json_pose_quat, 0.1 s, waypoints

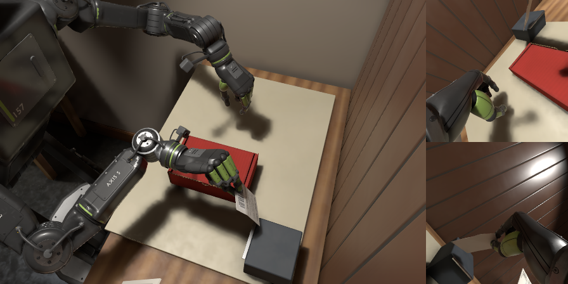R 607 -13 210, 78 -32 -55, 63 26 73, 0, tips 15 38 123, 17 50 125, 6 45 63, -10 43 57, -22 42 51. L 510 264 149, 1 0 -100, -95 30 -1, 21, tips 15 -21 124, 16 -72 125, 7 -44 75, -10 -40 66, -21 -39 60. Base. Camera 710 -359 895, -23 53 -81, 93 36 -3
{"right": {"position": [0.607, -0.013, 0.210], "rotation": [0.449, 0.585, 0.656, 0.158], "gripper": 0.000, "thumb": [0.015, 0.038, 0.123], "index": [0.017, 0.050, 0.125], "middle": [0.006, 0.045, 0.063], "ring": [-0.010, 0.043, 0.057], "little": [-0.022, 0.042, 0.051]}, "left": {"position": [0.510, 0.264, 0.149], "rotation": [0.002, -0.592, 0.806, -0.003], "gripper": 0.021, "thumb": [0.015, -0.021, 0.124], "index": [0.016, -0.072, 0.125], "middle": [0.007, -0.044, 0.075], "ring": [-0.010, -0.040, 0.066], "little": [-0.021, -0.039, 0.060]}, "base": [0.000, 0.000, 0.000]}

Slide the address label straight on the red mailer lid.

{"right": {"position": [0.580, 0.019, 0.206], "rotation": [0.418, 0.482, 0.736, 0.224], "thumb": [0.017, 0.043, 0.121], "index": [0.018, 0.044, 0.123], "middle": [0.006, 0.044, 0.063], "ring": [-0.011, 0.043, 0.057], "little": [-0.021, 0.042, 0.051]}, "left": {"index": [0.015, -0.072, 0.125], "middle": [0.007, -0.043, 0.075], "ring": [-0.010, -0.040, 0.067], "little": [-0.021, -0.039, 0.059]}, "base": [0.000, -0.001, 0.001]}
